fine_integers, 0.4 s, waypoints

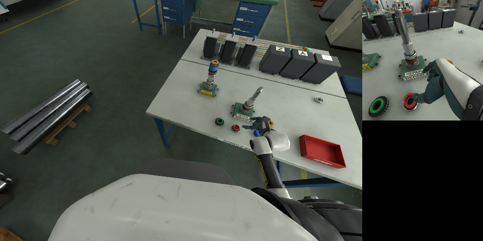R 451 -353 72, 46 46 -76, 71 -71 0, 44, tips 15 6 124, 15 87 126, 6 44 74, -10 40 66, -22 39 60. Base. Camera 54 3 698, 50 6 -86, 11 -99 0
45054,-35332,7248,-25200,-10433,-9251,4415,1534,622,12399,1534,8695,12552,628,4378,7418,-992,4005,6610,-2151,3883,5985,0,0,0

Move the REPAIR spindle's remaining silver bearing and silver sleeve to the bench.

52087,-41146,10954,-24023,-12110,-8767,4389,1533,652,12400,1531,8677,12552,629,4378,7369,-1000,4017,6559,-2127,3877,5990,-18,10,3
